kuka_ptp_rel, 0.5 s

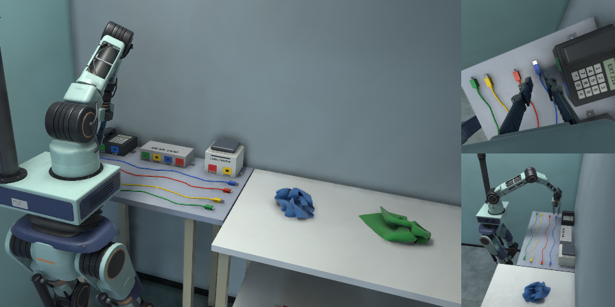R joints -3 54 30 87 -19 38 -49, 549 286 80, 2 23 -97, 100 -9 -1, 30. Torso joints 406. Base. Camera -880 -702 783, 89 24 -40, 28 -96 7

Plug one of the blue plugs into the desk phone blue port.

PTP_REL {A1 -1.57, A2 3.06, A3 0.98, A4 -4.61, A5 -0.93, A6 2.30, A7 -3.16}
